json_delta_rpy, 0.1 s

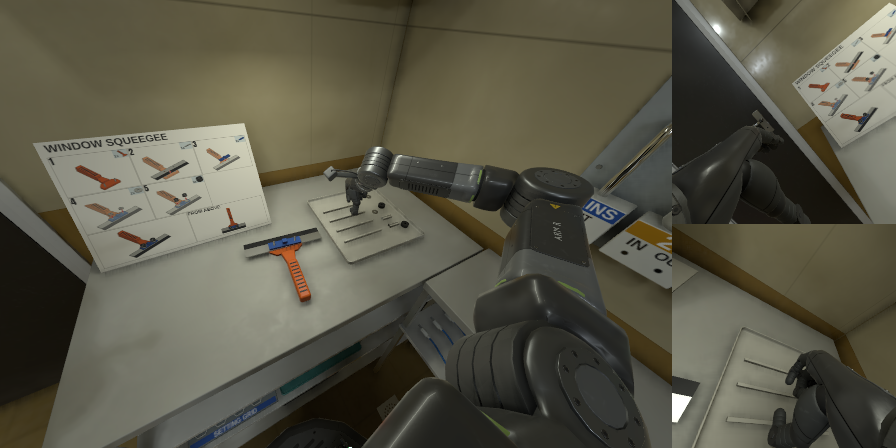R 514 -468 867, 0 0 -100, 86 -50 0, 22, tips 16 19 107, 17 69 106, 6 43 73, -10 40 65, -21 39 59. L 529 271 960, 53 -4 -85, -85 7 -53, 96, tips 15 12 123, 21 -106 124, 4 -106 125, -13 -107 122, -28 -104 102. Base. Head -39 36. Camera 124 -55 1300, 55 -50 -67, -62 -78 8

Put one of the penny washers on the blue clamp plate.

{"right": {"position": {"x": -2.0, "y": -19.5, "z": -1.7}, "rotation": {"roll": 0.1, "pitch": 0.0, "yaw": -1.6}, "grip": 0.19, "little": {"little_x": -0.4, "little_y": 0.0, "little_z": 1.1}}}
